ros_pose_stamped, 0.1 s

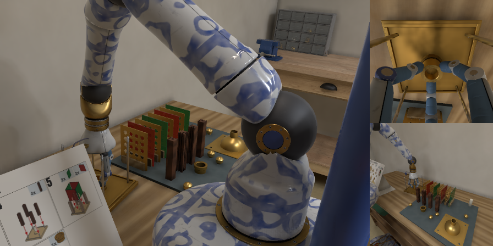R 520 -61 47, 0 2 -100, 94 -35 0, 29, tips 0 -23 146, 20 12 146, -19 11 146. Base. Camera -53 478 542, 47 -80 -39, -85 -53 6
pose: {position: {x: 0.5198, y: -0.0609, z: 0.0471}, orientation: {x: -0.821, y: -0.571, z: -0.007, w: 0.005}}
gripper: {position: 0.0293}
thumb: {thumb_x: 0.0000, thumb_y: -0.0226, thumb_z: 0.1458}
index: {index_x: 0.0203, index_y: 0.0118, index_z: 0.1462}
middle: {middle_x: -0.0190, middle_y: 0.0109, middle_z: 0.1462}
base: {forward: 0.0000, left: 0.0000, turn_left: 0.000}

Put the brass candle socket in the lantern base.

pose: {position: {x: 0.5200, y: -0.0609, z: 0.0418}, orientation: {x: -0.821, y: -0.571, z: -0.007, w: 0.005}}
gripper: {position: 0.0144}
thumb: {thumb_x: 0.0000, thumb_y: -0.0108, thumb_z: 0.1406}
index: {index_x: 0.0045, index_y: 0.0026, index_z: 0.1382}
middle: {middle_x: -0.0030, middle_y: 0.0018, middle_z: 0.1382}
